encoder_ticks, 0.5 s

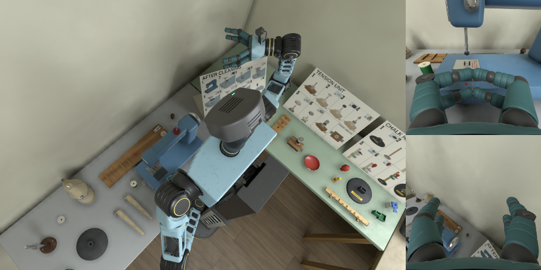R joints 12 61 66 142 -65 89 -79, 302 -266 619, 78 56 -28, 61 -79 10, 112, tips 19 -66 131, 19 66 131, -19 66 131, -19 -66 131. L joints -40 33 -52 100 63 66 37, 219 136 68, 99 -6 -14, -6 -100 1, 0, tips 19 6 109, 19 -7 109, -19 -8 108, -19 7 109. Torso joints 811. Base. Camera -2 308 1290, 18 -35 -92, -73 -68 12
2189,2742,2795,3658,1305,3056,1154,112,19,-66,131,19,66,131,-19,66,131,-19,-66,131,1594,2419,1455,3184,2764,2796,2473,0,19,6,109,19,-7,109,-19,-8,108,-19,7,109,811,0,0,2048

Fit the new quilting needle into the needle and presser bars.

2189,2742,2795,3658,1305,3056,1154,112,19,-66,131,19,66,131,-19,66,131,-19,-66,131,1577,2434,1461,3229,2772,2788,2449,0,19,5,108,19,-5,108,-19,-6,107,-19,5,108,811,0,0,2048
